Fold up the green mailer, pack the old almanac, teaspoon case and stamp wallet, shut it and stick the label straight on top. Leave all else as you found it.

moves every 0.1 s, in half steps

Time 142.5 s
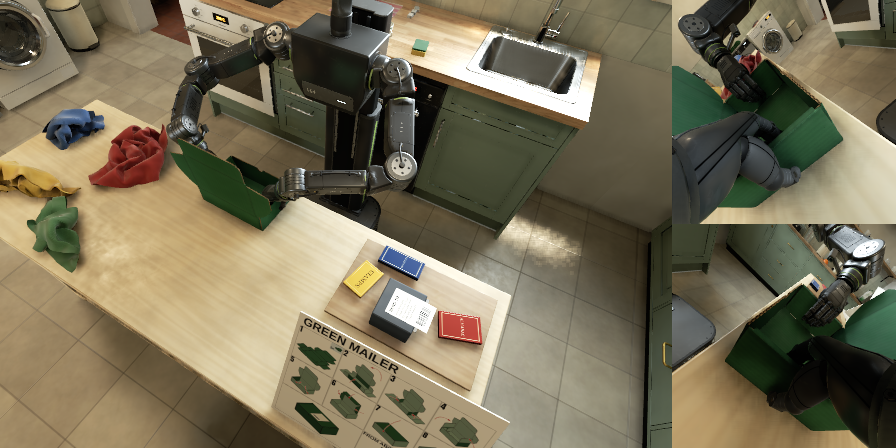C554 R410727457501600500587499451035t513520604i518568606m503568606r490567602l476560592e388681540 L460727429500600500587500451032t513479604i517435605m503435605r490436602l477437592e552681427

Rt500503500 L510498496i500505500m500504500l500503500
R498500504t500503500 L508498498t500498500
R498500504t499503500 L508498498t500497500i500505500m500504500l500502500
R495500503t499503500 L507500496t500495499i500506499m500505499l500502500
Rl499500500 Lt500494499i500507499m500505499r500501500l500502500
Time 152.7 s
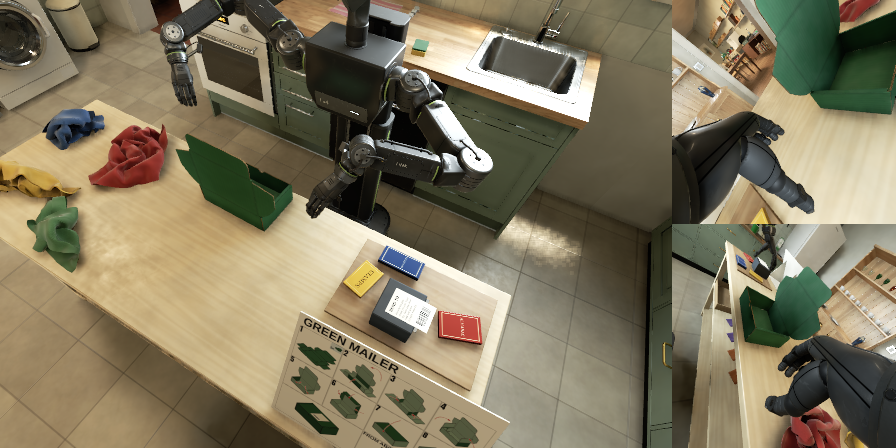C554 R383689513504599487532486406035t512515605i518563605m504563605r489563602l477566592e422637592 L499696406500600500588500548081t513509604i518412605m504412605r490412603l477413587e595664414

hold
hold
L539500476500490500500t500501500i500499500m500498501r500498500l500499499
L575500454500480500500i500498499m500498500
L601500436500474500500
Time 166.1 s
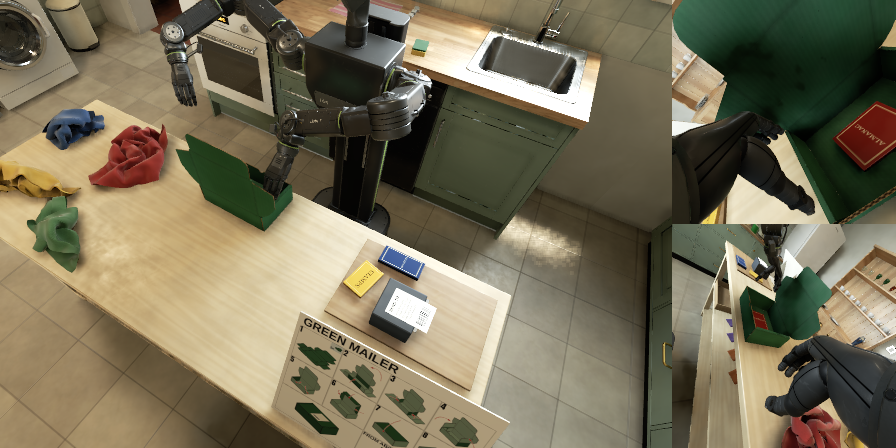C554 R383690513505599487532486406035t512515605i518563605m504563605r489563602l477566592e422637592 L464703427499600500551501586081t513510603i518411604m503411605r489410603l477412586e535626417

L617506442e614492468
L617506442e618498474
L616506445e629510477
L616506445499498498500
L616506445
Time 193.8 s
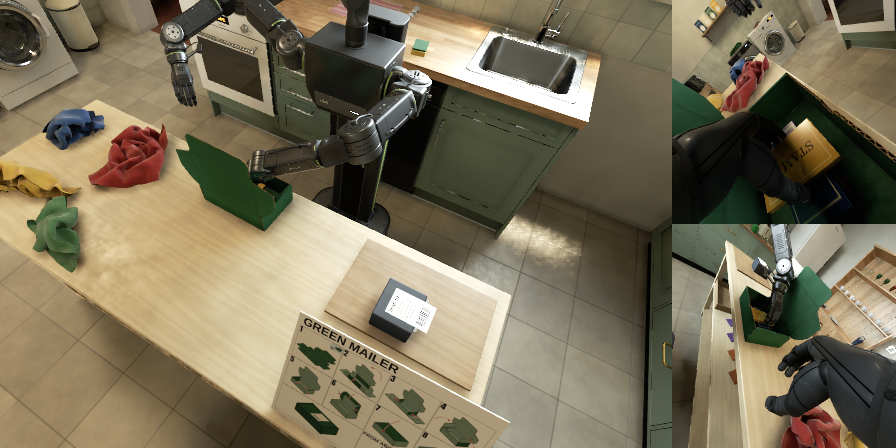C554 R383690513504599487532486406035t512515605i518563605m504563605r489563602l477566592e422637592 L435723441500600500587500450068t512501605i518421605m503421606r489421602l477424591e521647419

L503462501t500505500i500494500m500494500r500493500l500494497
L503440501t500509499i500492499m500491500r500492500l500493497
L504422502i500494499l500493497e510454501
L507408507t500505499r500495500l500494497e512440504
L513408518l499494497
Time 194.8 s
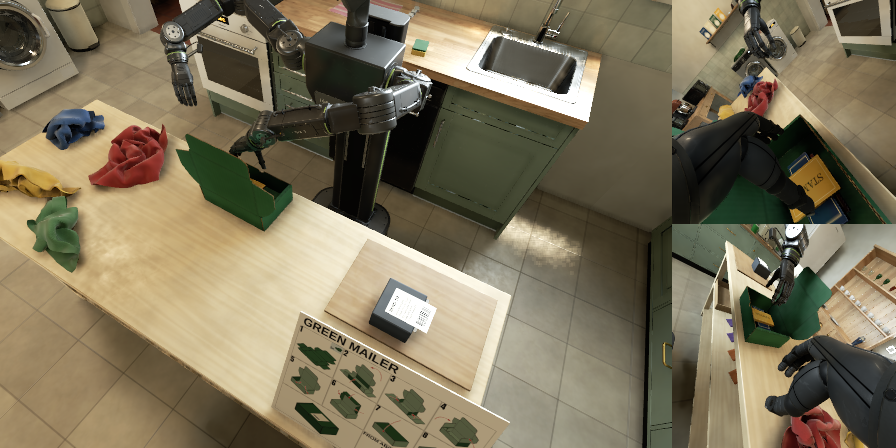C554 R383690513504599487532486406035t512515605i518563605m504563605r489563602l477566592e422637592 L440697450499600499587500450081t512511603i518411604m503411606r489410602l476412586e527626421

hold
hold
B500499500
B497493499
B492480498
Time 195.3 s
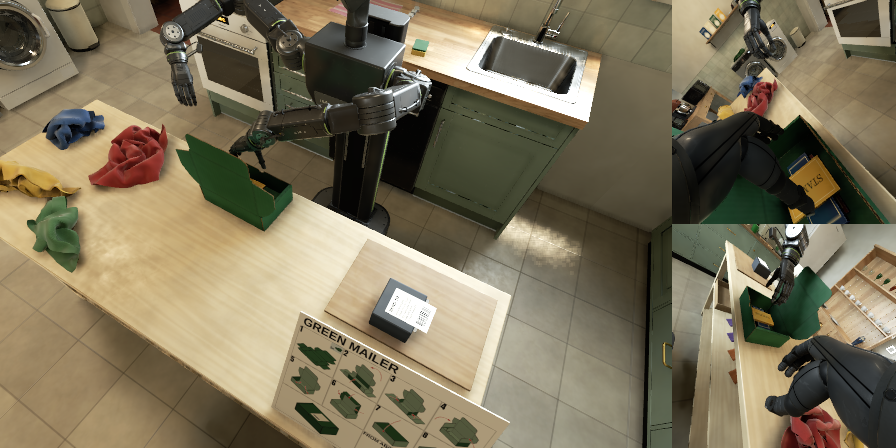C554 R383689513504599487532486406035t512515605i518563605m504563605r489563602l477566592e422637593 L440697450500600500587500450081t512511603i518411604m503411606r489410602l476412586e526626422

B487467497
B483457497
B481453496
B481453496
B483458496
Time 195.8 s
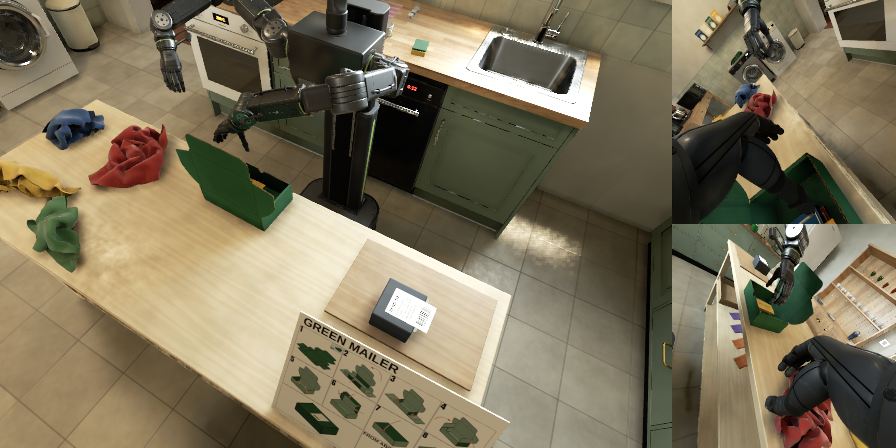C554 R367690535505599486531486406035t512515605i518563605m504563605r489563602l477566592e408637612 L423697471500600500586500449081t512511603i518411604m503411606r489410602l476412586e510626440

B487467497
B492480498
hold
hold
hold
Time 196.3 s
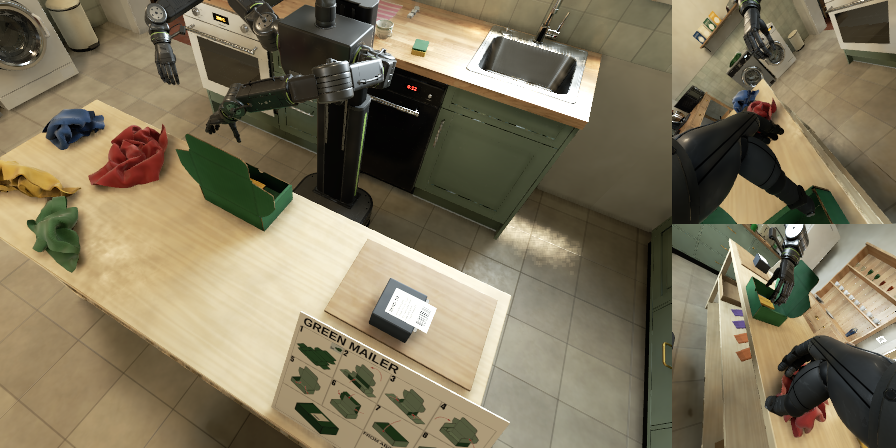C554 R361689543504599487530486406035t512515605i518563605m504563605r489563602l477566592e402637621 L417697479500600500586500448081t512511603i518411604m503411606r489410602l476412586e504626447

hold
hold
hold
hold
hold
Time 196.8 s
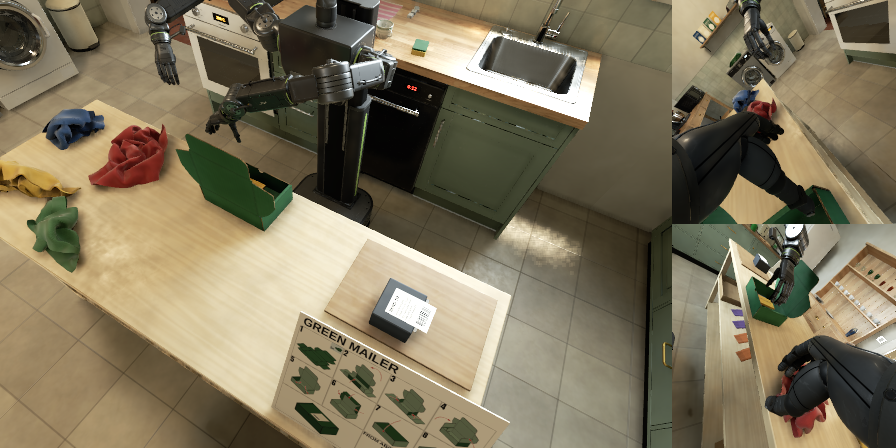C554 R361690543504599487530486406035t512515605i518563605m504563605r489563602l477566592e402637621 L417697479500600500586500448081t512511603i518411604m503411606r489410602l476412586e503626448

hold
hold
hold
Rt502501500i500502500
Rt520508500i501513500m500508502r500503501
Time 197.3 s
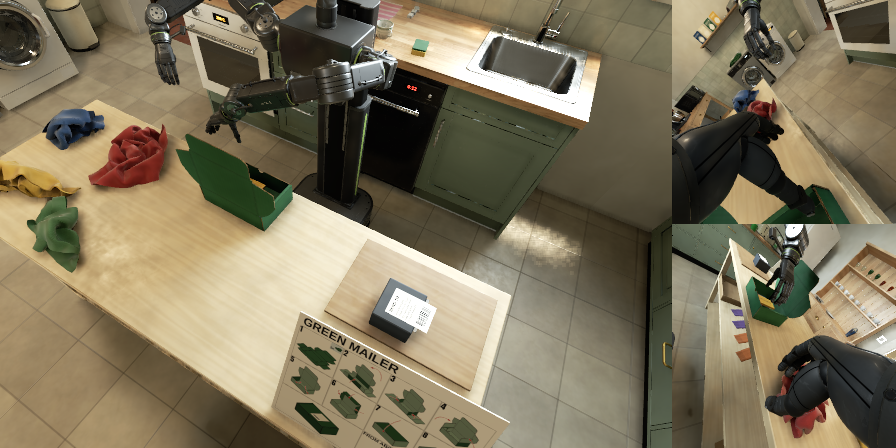C554 R361690543504599487530486406035t512515605i518563605m504563605r489563602l477566592e402637621 L417697479500600500586500448081t512511603i518411604m503411606r489410602l476412586e503626448

Rt539527491i502532495m499527502r499517501l498506499
Rt543545477i504547482m500544495r498536496l495518495
Rt524555464i504543476m500553481r497548484l492528488
Rt497550465i503525482m501534484r497539480l493526486
Rt489530477i501510491m500516489r499519488l495519486
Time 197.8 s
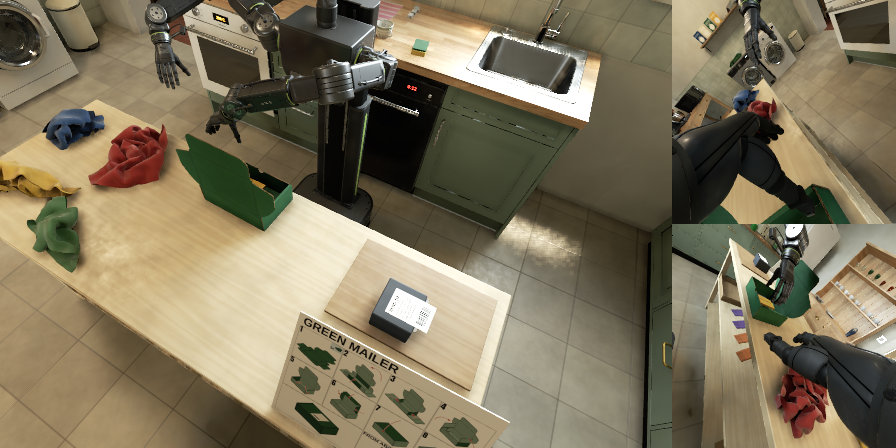C554 R361690543504599487530486406033t560573572i522617585m504620594r486612591l469592582e402637621 L417697479500600500586500448081t512511603i518411604m503411606r489410602l476412586e503626448

Rt492512491i500504496m500508492r499508493
Rt493504499i500502498m500506494r500504496l499505495
Rl499503497 Le501512494
Rt496502500m500502498 Le506538482
Rt498501499 Le508568471
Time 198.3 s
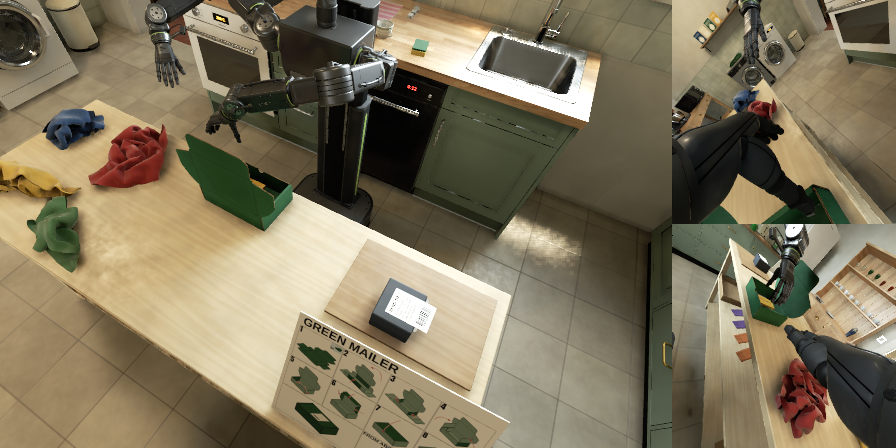C554 R361690543504599487530486406025t547587563i522620581m504628586r486621582l466603572e402637621 L417697479500600500586500448081t512511603i518411604m503411606r489410602l476412586e504629447

Rl500501499 L503498501e511590468
Le513598471
Le506610480
Rl500501499e496500498 Le503614489
R501504476500496500500 L510500489499490503500e517594490
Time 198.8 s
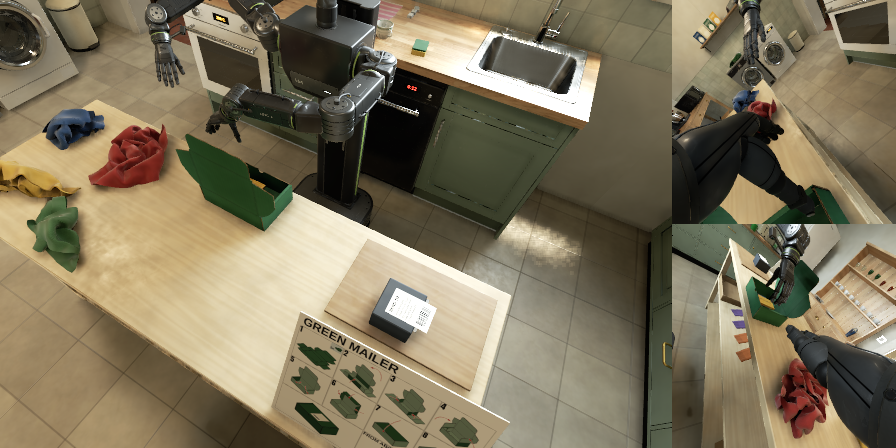C554 R361690543504599487530486406025t546587562i522620581m504629586r486621582l466604571e402637621 L417697479500600500586500448081t512511603i518411604m503411606r489410602l476412586e506651441

R498512436500492500500 L522502475500476507500e539552483
R498520401500486500500 L532502464500464512500e552514478
R497522384500484500500 L538502458499460514500
R498522382498484501500 L538502458498458513500
R497522384498484501500 L536500459498458513500
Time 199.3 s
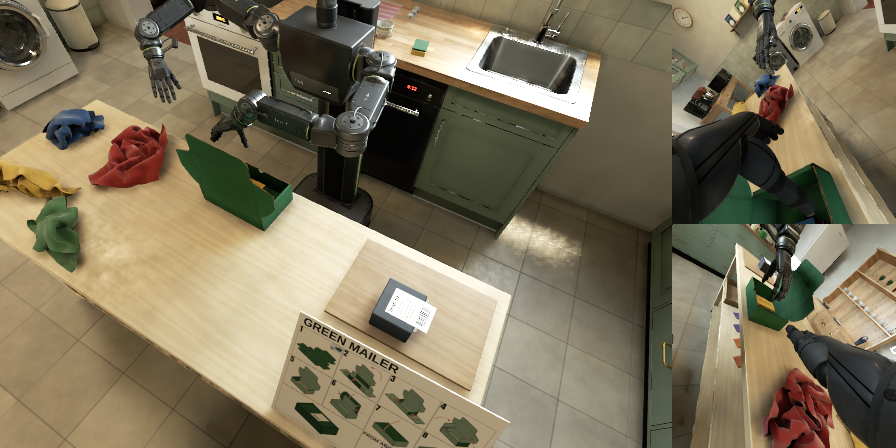C554 R360694523506599488539486409025t546587562i522620581m504629586r486621582l466605570e388644608 L423697471492600498596507471081t512511603i518411604m503411606r489410602l476412586e518657436

R495522385498486501500 L537500461500456512500
R494522384499486503500 L537500461500456512500
R496524383499484503500 L538502458500458512500
R498524382499484503500 L536502459498458513500
R498522382498484501500 L536502459498458513500
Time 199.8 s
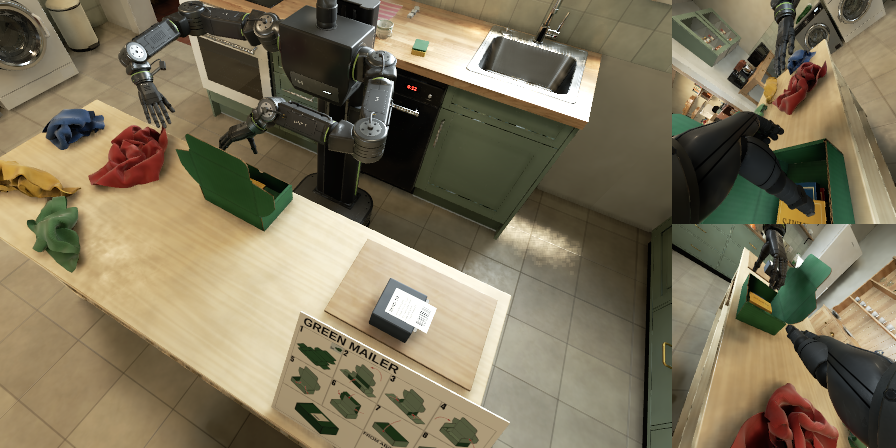C554 R359699497508599489550486415025t546587562i522620581m504629586r486621582l466605570e376658586 L430698461484598494599517505081t512511603i518411604m503411606r489410602l476412586e529660434

R496522383498486501500 L536502459500456512500
R499522383498486501500 L536502459499456510500
R502522384499486503500e495528369 L537502461499456510500e528504499
R515522387499486503500 L536502459499458510500
R534520390499488503500 L535502457498458513500
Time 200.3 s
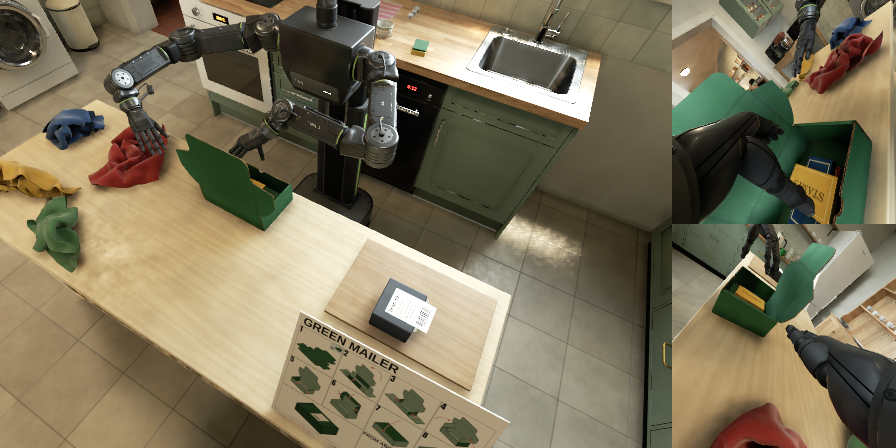C554 R359705471510599489560486421025t546587562i522620581m504629586r486621582l466605570e373667557 L438698452478597487589525537081t512511603i518411604m503411606r489410602l476412586e537663434

R551518396499490503500 L529504459496460517500
R563516400498492504500 L522506459492464521500
R554512424 L508510463487476529500
R533506458 L491514470482490532500
L478520476477502535500
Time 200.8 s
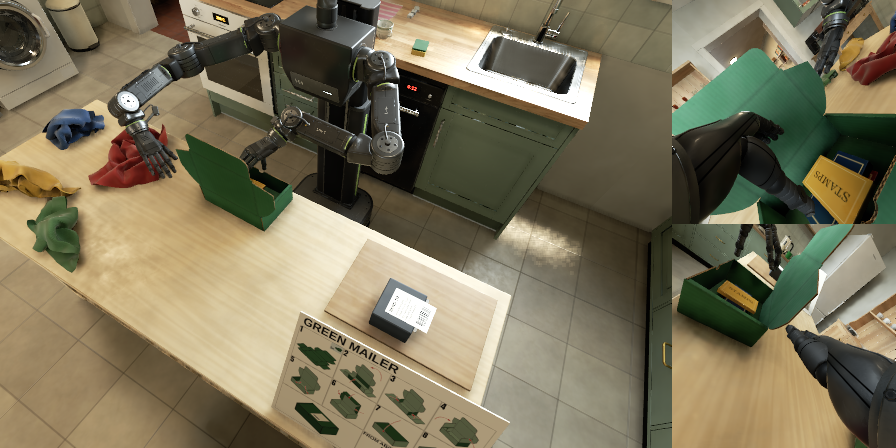C554 R369709452509599490564486424025t546587562i522620581m504629586r486621582l466605570e377670541 L441700442465590475572543554081t512511603i518411604m503411606r489410602l476412586e542671435

R503498498 L469530479476510534500
L469544477479510527500
R503498501500500500500 L474554474487508517500
L483554475
L490546483
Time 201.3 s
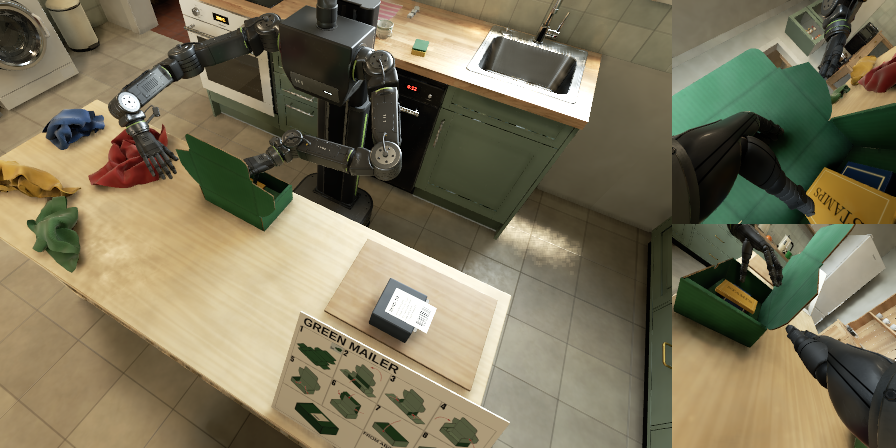C554 R370709451509599489564486424025t546587562i522620581m504629586r486621582l466605570e377670540 L434709436449579466566561544081t512511603i518411604m503411606r489410602l476412586e544682439

L495538491
L499530498
L502520499
hold
hold
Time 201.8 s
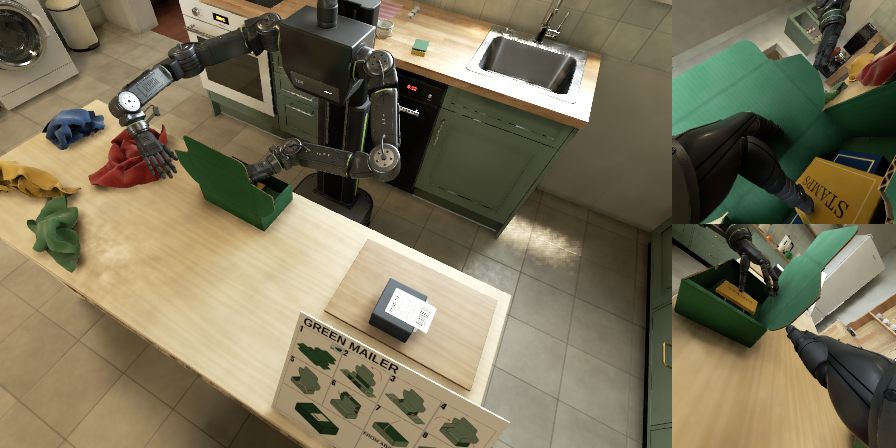C554 R370709452509599489564486424025t546587562i522620581m504629586r486621582l466605570e377670540 L433714435449579466566562543081t512509604i518411604m503411606r489410602l476412586e544685440

hold
Lt501503499
hold
R511498495
R528498488 Lt501503499
R542498484 Lt501504499
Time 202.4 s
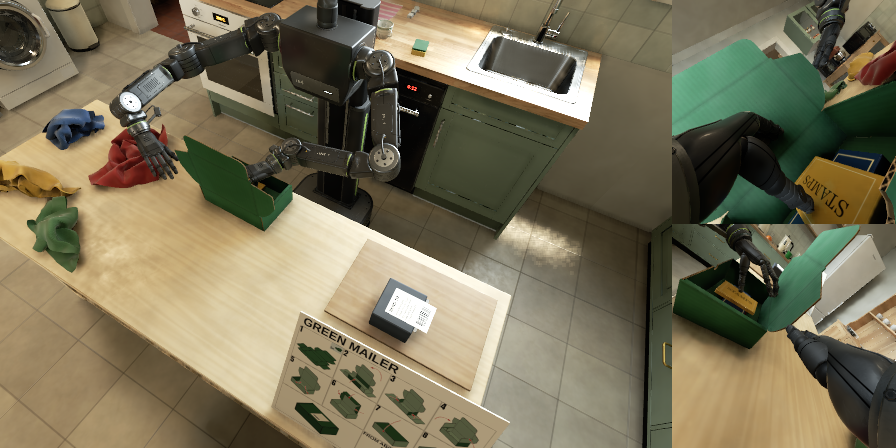C554 R371709451509599489564486424025t546587562i522620581m504629586r486621582l466605570e377670540 L433714435449579467566561544081t513509604i518411604m503411606r489410602l476412586e544685440

R546498483e501498497
R534498498e497496511
R514496522
R503496543 Lt500505498
R503498550500502500500
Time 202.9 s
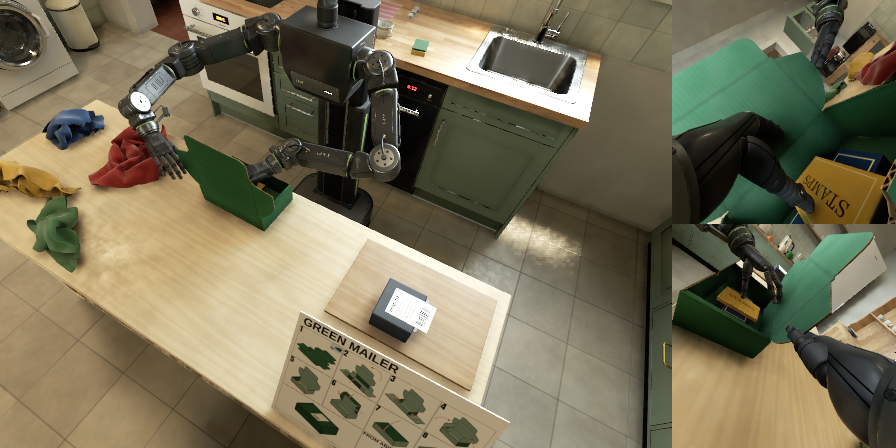C554 R377708452508599489564486424025t546587562i522620581m504629586r486621582l466605570e376670544 L433714435449579467566561544081t513509604i518411604m503411606r490410602l476412586e544685440

R513500551500504500500
R520502548500506500500 Lt500506498
R529502543501506497500
R536502539501506497500i502500500
R542502530499506498500i503500501 Lt501507498r499498499
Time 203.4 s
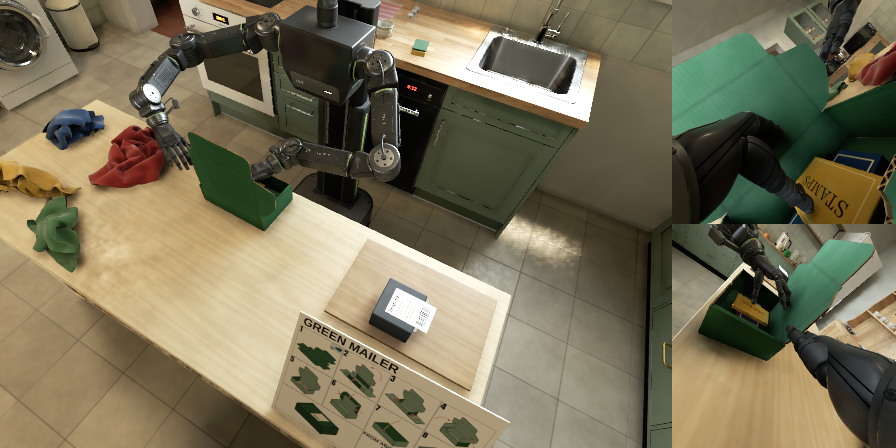C554 R381709462508599489560486421025t546587562i519621581m504629586r486621582l466605570e374669557 L433714435449579466566561543081t512509604i518411604m503411606r490412603l476412586e544685440

R548502525500506500500 Lr499497499
R553500517500504500500
R553500510500504500500i505498502 Lt501507498r499496499
R555500501500504500500i505497502
R552498494500504500500i506498501e499492494 Lt502507497r498495499
